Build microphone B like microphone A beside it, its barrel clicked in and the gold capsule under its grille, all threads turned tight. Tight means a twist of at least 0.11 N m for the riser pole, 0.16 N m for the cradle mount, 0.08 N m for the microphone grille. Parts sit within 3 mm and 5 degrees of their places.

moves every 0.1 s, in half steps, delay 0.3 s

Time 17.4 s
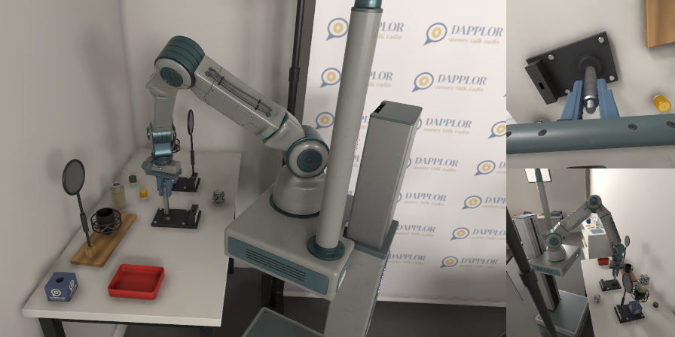C527 R431669519501600500406501535017e458545467

R496502499498610502500e489528467
R496502499498610502500
R496502499498610502500
R496502499498610502500e490528473
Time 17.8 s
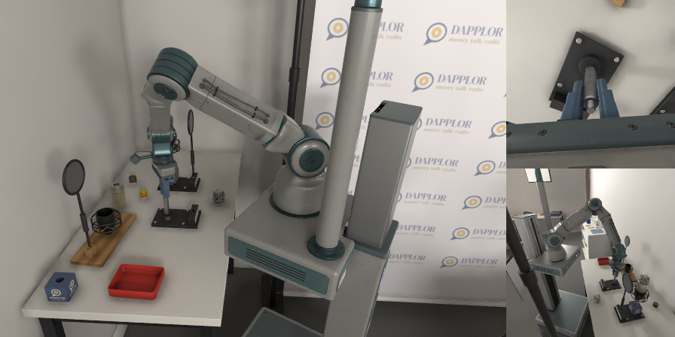C527 R431669519500600500459500591017e455550460

R496502499498606502500
R496502499498590500500
R496502499498568502500
R496502499498538502500
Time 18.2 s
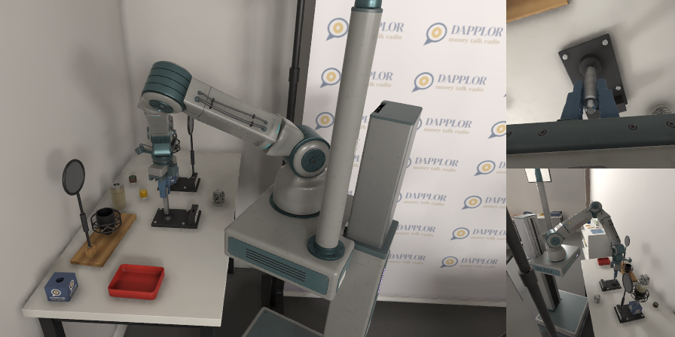C527 R431669519500600500537500593017e453556454

hold
R495502497498504502500
hold
hold
